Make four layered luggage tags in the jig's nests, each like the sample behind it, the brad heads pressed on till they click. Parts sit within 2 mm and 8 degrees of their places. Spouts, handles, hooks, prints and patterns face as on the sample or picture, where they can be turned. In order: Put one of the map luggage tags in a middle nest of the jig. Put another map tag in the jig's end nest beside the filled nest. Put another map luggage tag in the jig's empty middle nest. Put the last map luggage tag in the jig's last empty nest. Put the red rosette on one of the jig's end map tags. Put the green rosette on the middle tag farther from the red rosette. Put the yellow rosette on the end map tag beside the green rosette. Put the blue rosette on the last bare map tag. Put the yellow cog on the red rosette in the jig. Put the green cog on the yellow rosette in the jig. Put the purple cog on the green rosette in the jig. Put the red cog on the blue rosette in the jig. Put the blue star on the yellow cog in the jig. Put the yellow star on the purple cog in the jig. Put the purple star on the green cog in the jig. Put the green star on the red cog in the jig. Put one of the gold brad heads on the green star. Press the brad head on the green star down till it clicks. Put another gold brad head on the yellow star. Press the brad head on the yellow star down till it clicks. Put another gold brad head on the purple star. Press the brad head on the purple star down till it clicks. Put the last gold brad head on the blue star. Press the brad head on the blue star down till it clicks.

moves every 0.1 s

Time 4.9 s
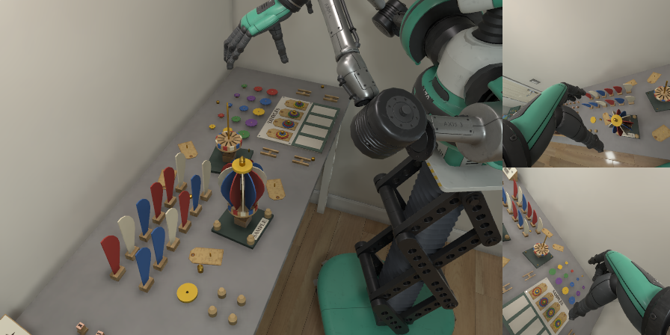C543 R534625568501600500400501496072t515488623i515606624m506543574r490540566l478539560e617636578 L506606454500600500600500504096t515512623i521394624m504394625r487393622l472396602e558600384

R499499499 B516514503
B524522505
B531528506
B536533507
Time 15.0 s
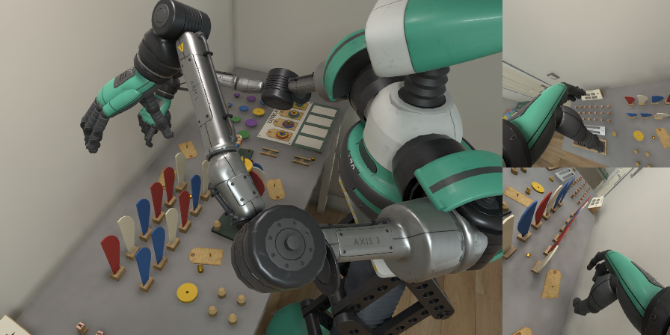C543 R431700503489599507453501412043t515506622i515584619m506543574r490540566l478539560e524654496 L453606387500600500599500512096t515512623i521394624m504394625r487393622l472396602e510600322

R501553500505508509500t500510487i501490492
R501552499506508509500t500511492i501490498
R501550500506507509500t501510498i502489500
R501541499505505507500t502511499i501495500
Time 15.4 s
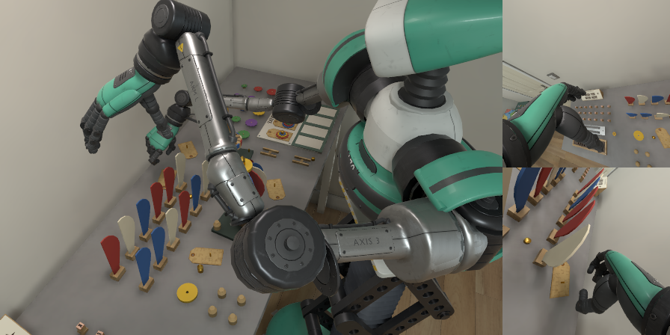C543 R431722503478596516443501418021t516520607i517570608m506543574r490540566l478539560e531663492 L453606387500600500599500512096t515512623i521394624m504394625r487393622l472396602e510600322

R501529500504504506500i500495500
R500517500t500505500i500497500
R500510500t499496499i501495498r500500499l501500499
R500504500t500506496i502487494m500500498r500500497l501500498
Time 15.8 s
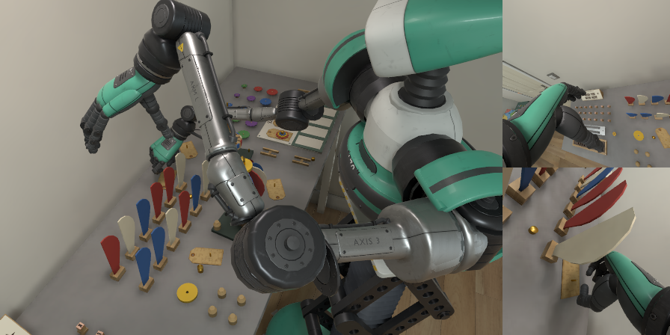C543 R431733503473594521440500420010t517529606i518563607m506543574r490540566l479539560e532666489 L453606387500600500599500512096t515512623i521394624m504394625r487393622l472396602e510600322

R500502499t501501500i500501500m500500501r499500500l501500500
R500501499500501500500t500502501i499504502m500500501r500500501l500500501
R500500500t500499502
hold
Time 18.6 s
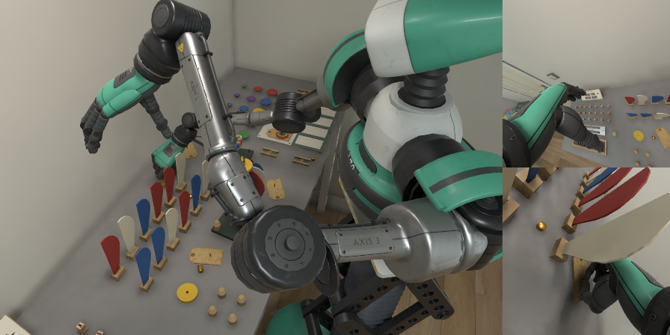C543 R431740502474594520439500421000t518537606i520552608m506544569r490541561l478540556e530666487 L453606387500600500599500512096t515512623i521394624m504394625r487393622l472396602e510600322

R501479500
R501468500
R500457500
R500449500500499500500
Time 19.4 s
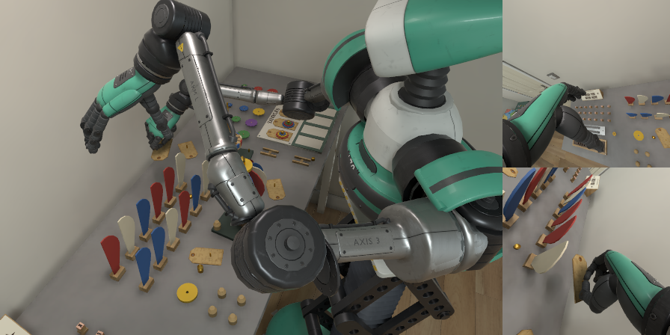C543 R431705502473594521439501421000t518537606i519552608m506544568r490541560l479540555e538662498 L453606387500600500599500512096t515512623i521394624m504394625r487393622l472396602e510600322

R500467500
R500481500
R499491501
hold
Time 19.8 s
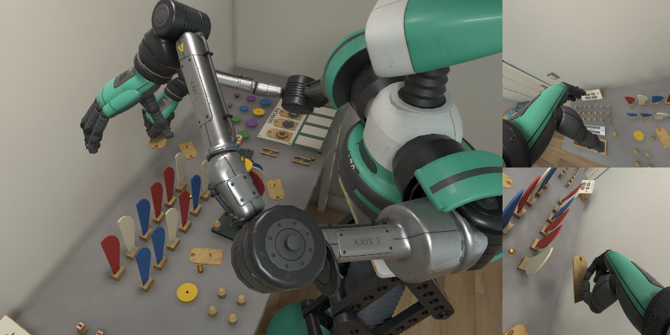C543 R431696503474594521439501421000t518537606i519552608m506544568r490541560l479540555e537660500 L453606387500600500599500512096t515512623i521394624m504394625r487393622l472396602e510600322

hold
hold
B500500497
B500500487
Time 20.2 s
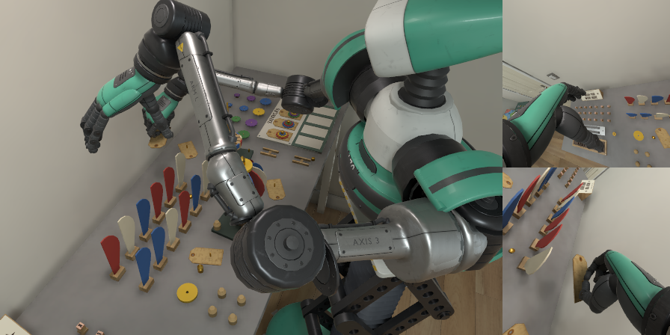C543 R431696503474594521439501421000t518537606i519552608m506544568r490541560l479540555e537660500 L453606387500600500599500512096t515512623i521394624m504394625r487393622l472396602e510600322

B500501472
B500502456
B500502443
B500502433
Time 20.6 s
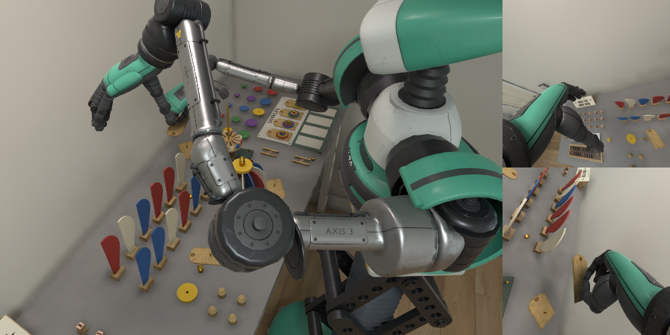C543 R447696521477594524429501430000t518537606i519552608m506544568r490541560l479540555e549660503 L452606403500600500600500499096t515512623i521394624m504394625r487393622l472396602e502600329

B500502426
B500503423
B500503422
B500503425
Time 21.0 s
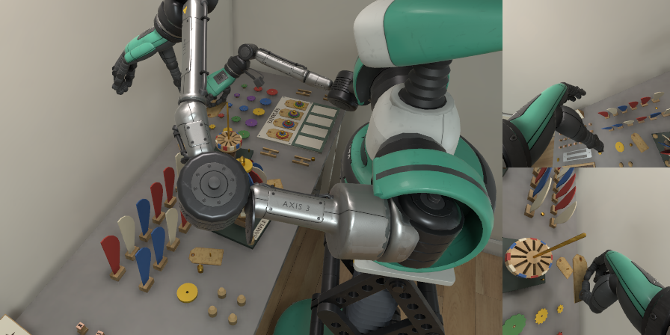C543 R473696542482594528417501444000t518537606i519552608m506544568r490541560l479540555e572660506 L456606425500600500598500480096t515512623i521394624m504394625r487393622l472396602e489600345

B500502432
B500502442
B500501454
B500501467
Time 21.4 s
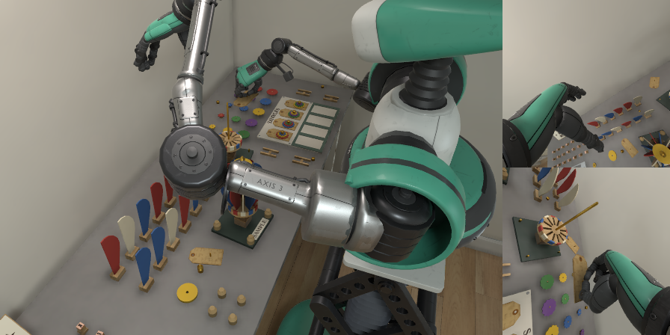C543 R501696558487594531408500460000t518537606i519552608m506544568r490541560l479540555e591660504 L463606446500600500593500462096t515512623i521394624m504394625r487393622l472396602e482600360

B500500483
hold
hold
hold
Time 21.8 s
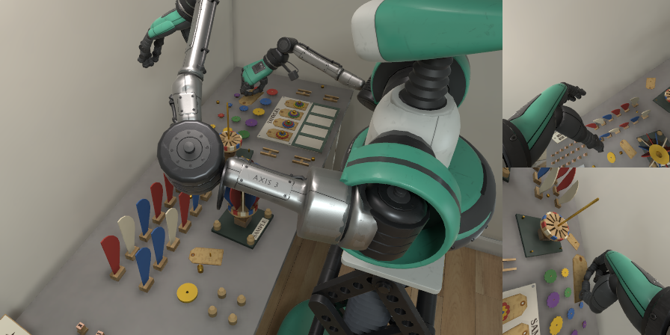C543 R504696559488594531408501462000t518537606i519552608m506544568r490541560l479540555e594660503 L464606448500600500592500461096t515512623i521394624m504394625r487393622l472396602e481600363

hold
hold
R504502500500504500500
R509504500500508501500
R517508501500513501500
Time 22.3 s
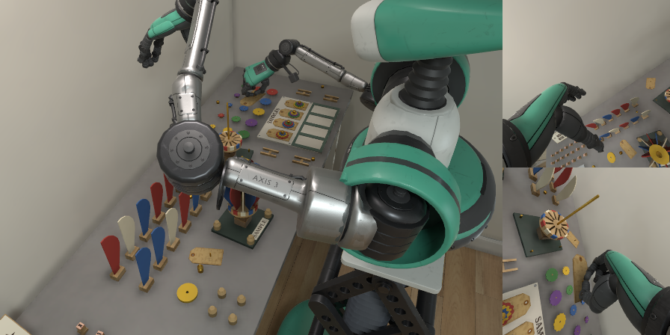C543 R506697559489594532405500469000t518537606i519552608m506544568r490541560l479540555e596661503 L464606448500600500592500461096t515512623i521394624m504394625r487393622l472396602e481600363

R523512501499516501500
R529515502499518501500
R533517502500518501500
R535517502500519501500
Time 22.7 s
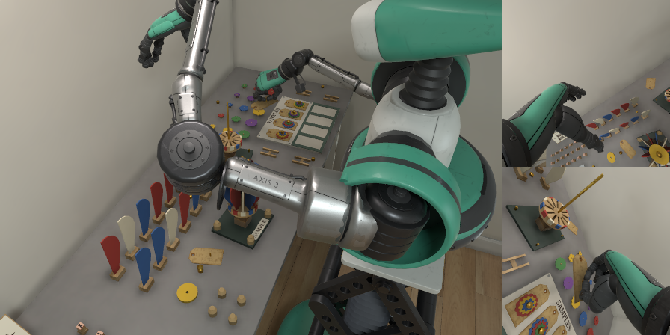C543 R518703560496594533400498493000t518537606i519552608m506544568r490541560l479540555e607665497 L464606448500600500592500461096t515512623i521394624m504394625r487393622l472396602e481600363

R536518502500519501500
R536518503500518501500
R535519503500518501500
R535518502501518501500
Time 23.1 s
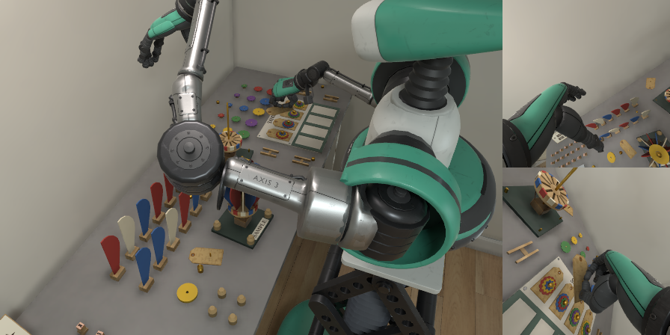C543 R531710561502594533401497516000t518537606i519552608m506544568r490541560l479540555e617669488 L464606448500600500592500461096t515512623i521394624m504394625r487393622l472396602e481600363

R535518502501518501500
R535518503501518501500
R535518503500518501500
R535519503500518500500
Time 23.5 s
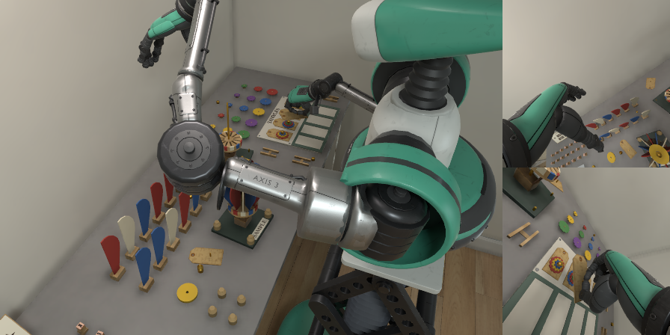C543 R548718561510594532410494543000t518537606i519552608m506544568r490541560l479540555e623673477 L464606448500600500592500461096t515512623i521394624m504394625r487393622l472396602e481600363

R535519503501518500500
R534519503501519501500
R533520503501519501500
R529521502501518500500
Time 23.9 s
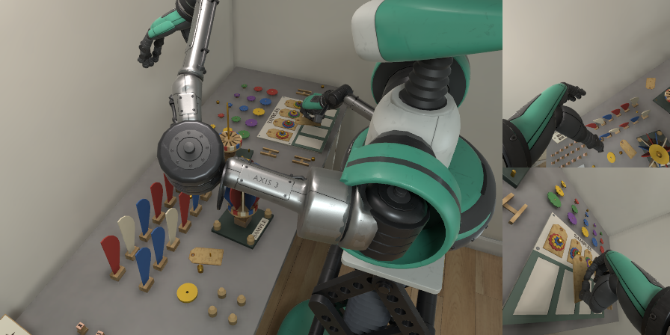C543 R562727562517594530425493565000t518537606i519552608m506544568r490541560l479540555e623678466 L464606448500600500592500461096t515512623i521394624m504394625r487393622l472396602e481600363

R524521502501517500500
R516518502501515500500
R508515501501512500500
R503511500e495502497
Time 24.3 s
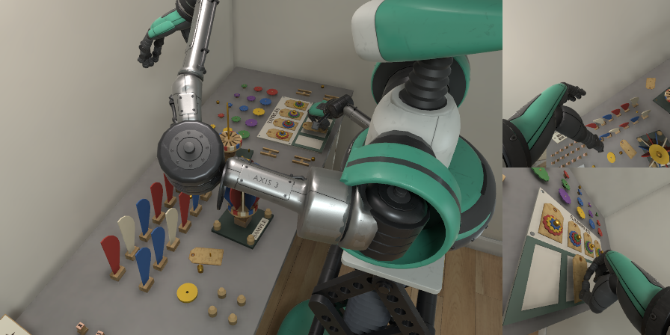C543 R568733563522594527438492578000t518537606i519552608m506544568r490541560l479540555e617681459 L464606448500600500592500461096t515512623i521394624m504394625r487393622l472396602e481600363

R501508500e504498503
R501504500e505498504
R500502500e501500501
R500500500e500500501
Re500499501
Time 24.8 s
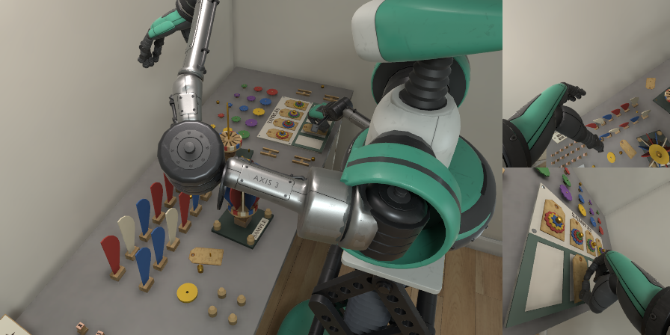C543 R568736563522594527439492579000t518537606i519552608m506544568r490541560l479540555e618681460 L464606448500600500592500461096t515512623i521394624m504394625r487393622l472396602e481600363

hold
R500500500
hold
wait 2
R499501501500502501500
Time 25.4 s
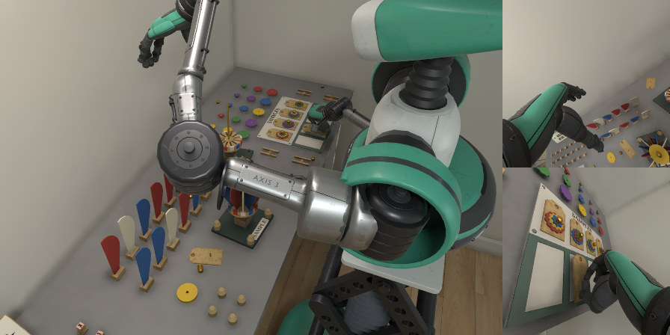C543 R568736563522594527439492579000t518537606i519552608m506544568r490541560l479540555e618681460 L464606448500600500592500461096t515512623i521394624m504394625r487393622l472396602e481600363

R499503501501504501500
R499505501501504501500e494503498
R499506501501503500500e499501501
R499505501e503499504
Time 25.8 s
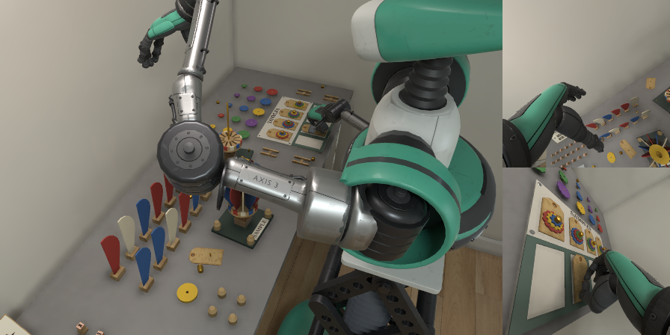C543 R568738563523593527443490581000t518537606i519552608m506544568r490541560l479540555e616682460 L464606448500600500592500461096t515512623i521394624m504394625r487393622l472396602e481600363

R500504500e505497504
R502502500501500499500
R504501501
R503501501502500498500t501502500
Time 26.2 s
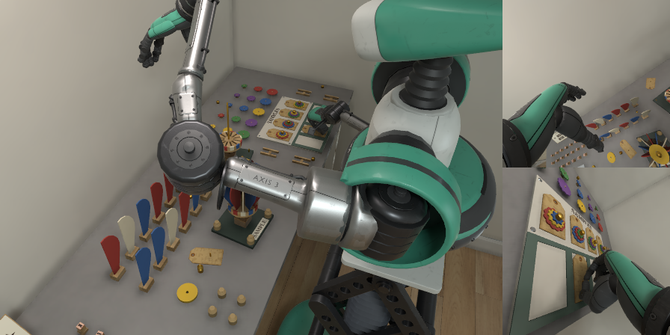C543 R568739563524593528443490582000t518537606i519552608m506544568r490541560l479540555e617681461 L464606448500600500592500461096t515512623i521394624m504394625r487393622l472396602e481600363

R502501501502500498500
R500501500t500502500
Rt500501500i500498499
R499500499i500499500
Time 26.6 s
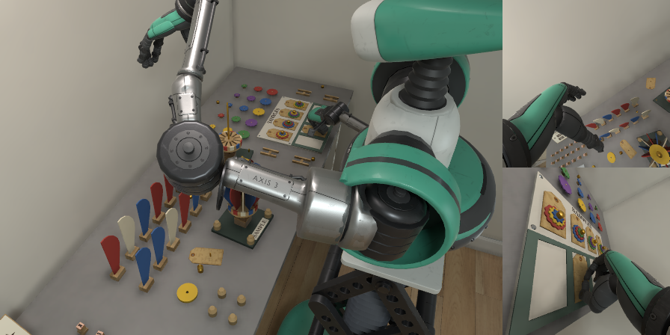C543 R569739564526592530443490581000t518537606i519552608m506544568r490541560l479540555e617681460 L464606448500600500592500461096t515512623i521394624m504394625r487393622l472396602e481600363

Rt500499500i500501500
Ri500501500
Rt500498500i500502500
Rt500497500i499503500
Rt500494501i499507500m500500501r500500501l500500501
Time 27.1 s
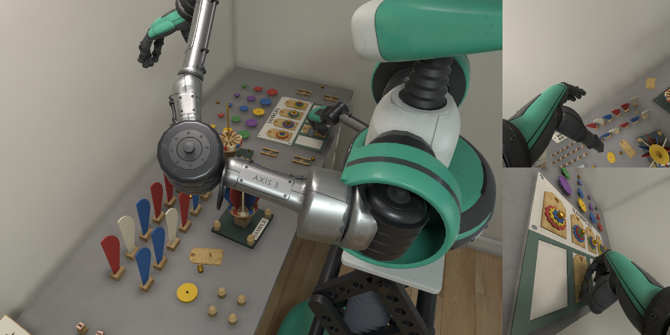C543 R568739563526592530443490581000t518535606i519554608m506544568r490541560l479540555e616681460 L464606448500600500592500461096t515512623i521394624m504394625r487393622l472396602e481600363

Rt500495500i499508500m500500502r500500502l500499502
Rt500498500m500500502r500499503l500498503
Rm500500502r500499503l501499503
Ri500501500m500500502r500500502
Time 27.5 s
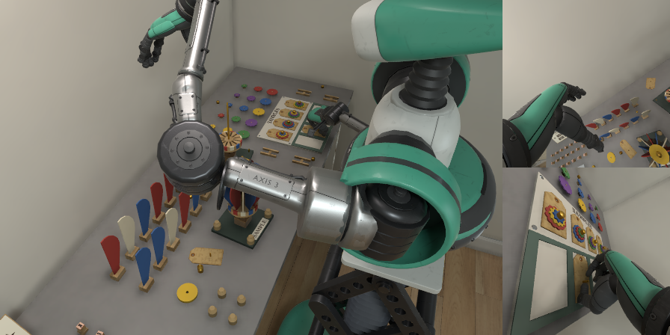C543 R568739563526592530443490581007t518531607i518562608m506544571r490540564l479539558e616681460 L464606448500600500592500461096t515512623i521394624m504394625r487393622l472396602e481600363

Rm500500502r500500502l500500502
R499498500m500500502r500500502l500500501
R499496500m500500502
R500493500m500500502
R501491500
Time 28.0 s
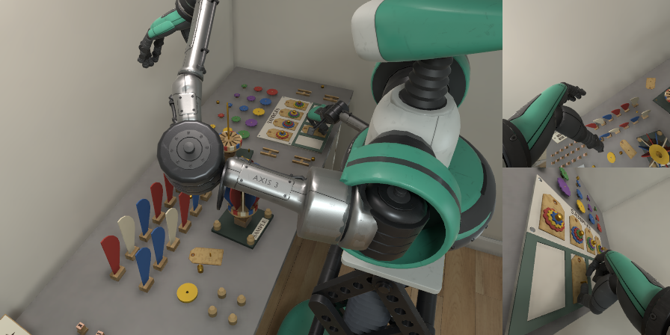C543 R568737563526592530443490581007t518531607i518563608m506544573r490540566l478539559e617681460 L464606448500600500592500461096t515512623i521394624m504394625r487393622l472396602e481600363

R498486499i500501500m500500501
R492478497500499500500
R483470493499498501500
R472463489498497501500
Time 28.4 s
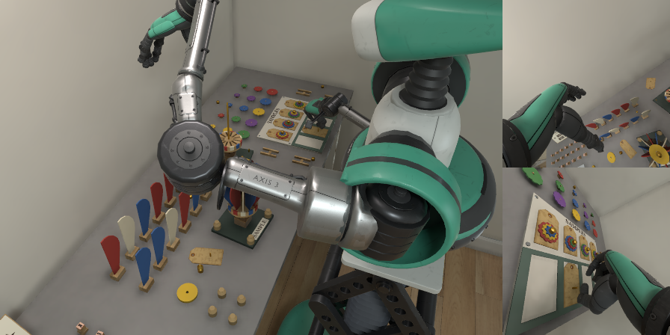C543 R565729562525592530442490581008t518531607i518564608m506544574r490540566l478539559e618681460 L464606448500600500592500461096t515512623i521394624m504394625r487393622l472396602e481600363

R464460486497496502500
R460459484496494502500
R461462481496493502500
R460464478495493502500
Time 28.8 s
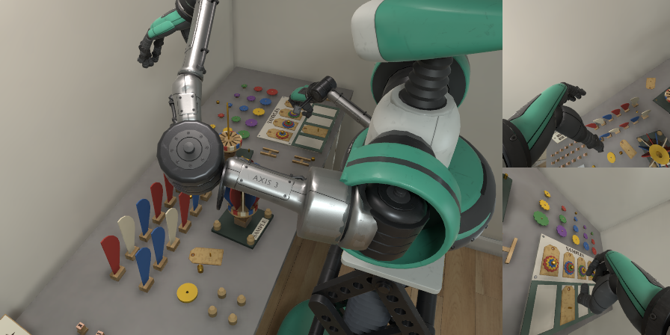C543 R548712555520594527435492576008t518531607i518564608m506544574r490540566l478539559e614681464 L464606448500600500592500461096t515512623i521394624m504394625r487393622l472396602e481600363

R461466474495494502500
R461468471494493502500
R462470468494493502500
R462472466494493502500
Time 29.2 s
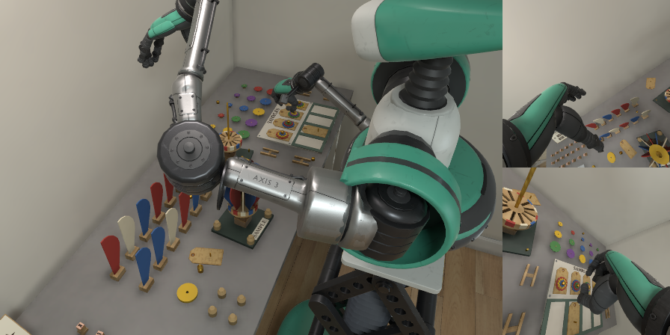C543 R531699543515597521429495570008t518531607i518564608m506544574r490540566l478539559e606682468 L464606448500600500592500461096t515512623i521394624m504394625r487393622l472396602e481600363

R462474464495493502500
R463475463495493501500
R464476462494493501500
R464477461494493501500
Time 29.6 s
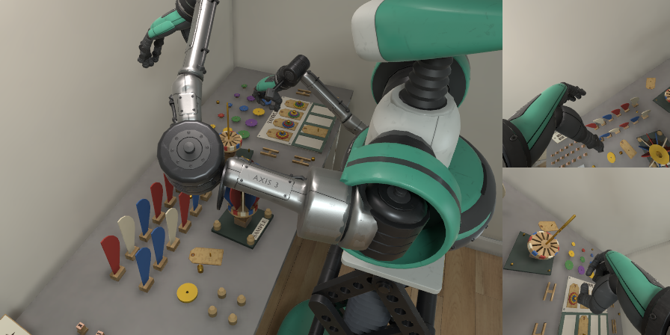C543 R516689528511598515422499563008t518531607i518564608m506544574r490540566l478539559e596682470 L464606448500600500592500461096t515512623i521394624m504394625r487393622l472396602e481600363

R464479459494493501500
R465481458495493502500
R466483456495493502500
R467485455494493501500e478495506
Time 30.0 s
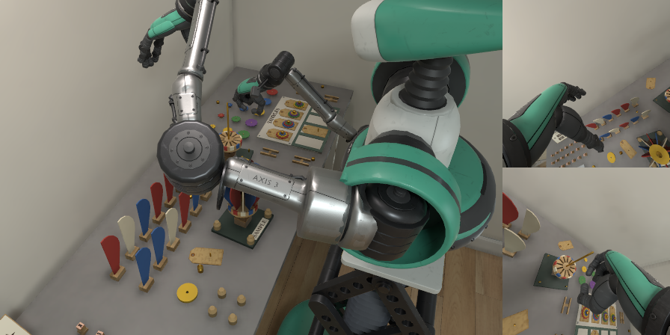C543 R501682511508599510417501555008t518531607i518564608m506544574r490540566l478539559e584682469 L464606448500600500592500461096t515512623i521394624m504394625r487393622l472396602e481600363

R468488453494493501500e478494507
R469490453495493501500e480493507
R469492451495492501500e479494502
R471494450495492501500e480492504
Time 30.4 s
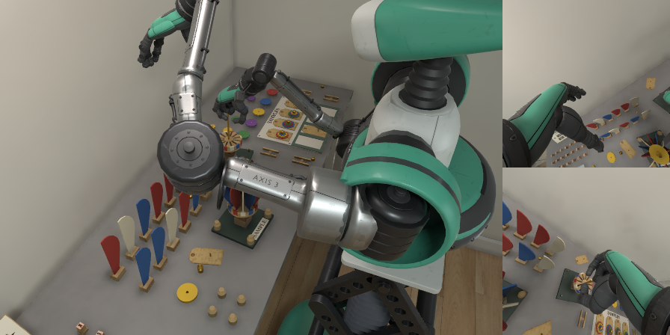C543 R488678491506600504411504546008t518531607i518564608m506544574r490540566l478539559e575679472 L464606448500600500592500461096t515512623i521394624m504394625r487393622l472396602e481600363

R472497449495493502500e481494501
R473498448495495502500e481493501
R474500447496496501500e480492499
R476503447498497501500e480489503
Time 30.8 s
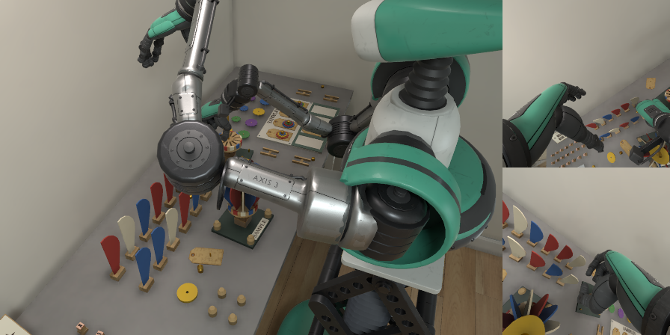C543 R476678470505600499408505540008t518531607i518564608m506544574r490540566l478539559e567676473 L464606448500600500592500461096t515512623i521394624m504394625r487393622l472396602e481600363

R477506446499498501500e480489504
R479510446e479489502
R482515446499499501500e480488500
R485521448e482488501
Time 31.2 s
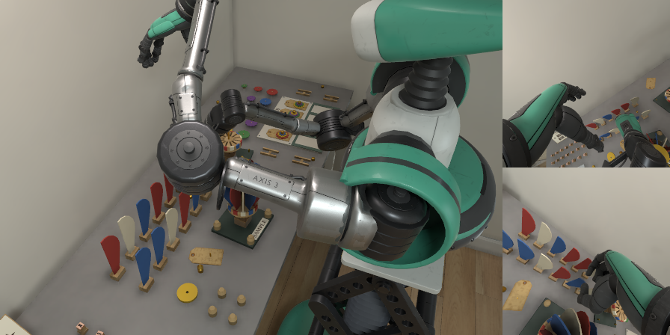C543 R467683449504600499408504539008t518531607i518564608m506544574r490540566l478539559e558671474 L464606448500600500592500461096t515512623i521394624m504394625r487393622l472396602e481600363

R489529452500500502500e487492497
R495537457e495502488
R501544463e504510484
R508549471e512514486
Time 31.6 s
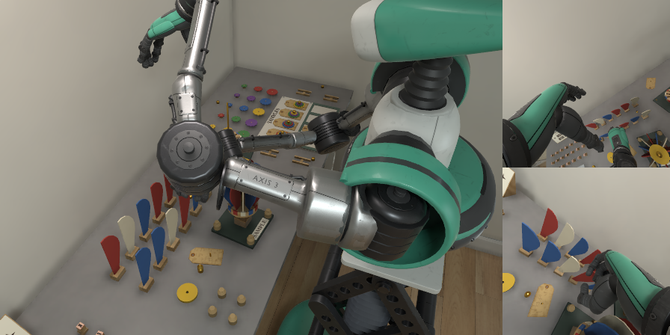C543 R465699433502600500408502539008t518531607i518564608m506544574r490540566l478539559e555671470 L464606448500600500592500461096t515512623i521394624m504394625r487393622l472396602e481600363

R512553478500500501500e517514490
R515554483
R516554485500500501500
R515553486
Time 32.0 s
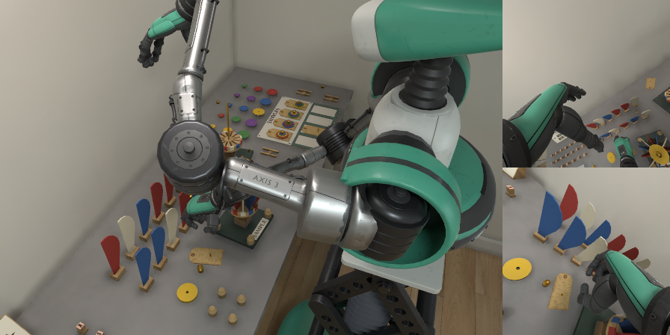C543 R471721426501600501408501539008t518531607i518564608m506544574r490540566l478539559e562676466 L464606448500600500592500461096t515512623i521394624m504394625r487393622l472396602e481600363

R512547488
R508537492
R505525496
R502515498
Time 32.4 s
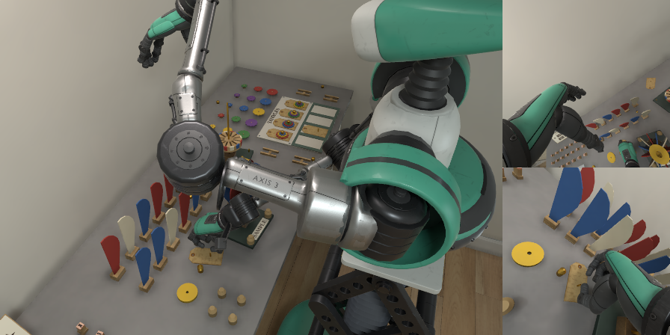C543 R474735423501600501408501539008t518531607i518564608m506544574r490540566l478539559e566679462 L464606448500600500592500461096t515512623i521394624m504394625r487393622l472396602e481600363

R500507500
R500503500
hold
hold
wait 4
